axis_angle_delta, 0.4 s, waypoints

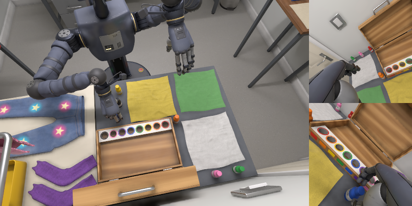R 552 -100 67, 0 0 -100, 100 0 0, 38, tips 15 21 124, 23 73 125, 6 74 125, -10 40 66, -22 39 60. L 541 189 334, 0 0 -100, -100 0 0, 96, tips 15 12 123, 21 -106 124, 4 -106 125, -13 -107 122, -28 -104 102. Base. Camera 907 -32 863, -39 14 -91, 37 93 -1

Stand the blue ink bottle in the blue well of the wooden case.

right position: 0.0 0.0 0.0; gripper: 2.7; thumb: 0.0 0.6 0.0; index: 0.0 -0.4 0.0; middle: 0.0 -0.7 0.0; ring: 0.0 0.0 -0.1; little: 0.0 0.0 0.0
left position: 0.0 0.0 0.0
